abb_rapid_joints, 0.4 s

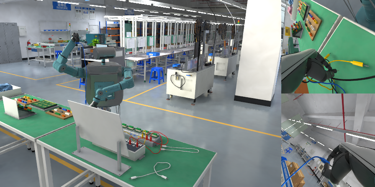R joints 118 31 -37 99 36 -94 37, 525 -212 710, 82 1 -57, 57 0 82, 1, tips 18 35 106, 19 55 108, 7 45 62. L joints 91 1 -103 83 79 -47 -47, 472 -118 71, 53 2 -85, 48 81 32, 0, tips 15 -35 124, 16 -56 126, 7 -44 63. Torso joints 289. Base. Camera 2350 -47 832, -94 18 -28, 18 98 1
T_ROB_R: MoveAbsJ [118.4,31.0,-37.3,98.8,35.8,-94.3,36.6], vmax, fine, tool0;
T_ROB_R: g_MoveTo 0.6;
T_ROB_R: Set_thumb [18.3,34.7,106.4];
T_ROB_R: Set_index [18.8,55.4,107.7];
T_ROB_R: Set_middle [6.7,45.2,62.4];
T_ROB_L: MoveAbsJ [91.3,1.1,-103.0,82.9,78.8,-47.4,-47.1], vmax, fine, tool0;
T_ROB_L: g_MoveTo 0.0;
T_ROB_L: Set_thumb [14.6,-35.3,124.1];
T_ROB_L: Set_index [16.2,-55.5,125.5];
T_ROB_L: Set_middle [6.8,-44.5,63.1];
Set_torso [289.2];
Set_base [0.0,0.0,0.0];

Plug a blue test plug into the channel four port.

T_ROB_R: g_MoveTo 0.0;
T_ROB_R: Set_thumb [19.8,50.7,98.4];
T_ROB_R: Set_index [23.0,38.1,92.9];
T_ROB_R: Set_middle [6.8,45.2,62.3];
T_ROB_L: Set_thumb [18.2,-61.3,113.3];
T_ROB_L: Set_index [21.0,-30.3,113.4];
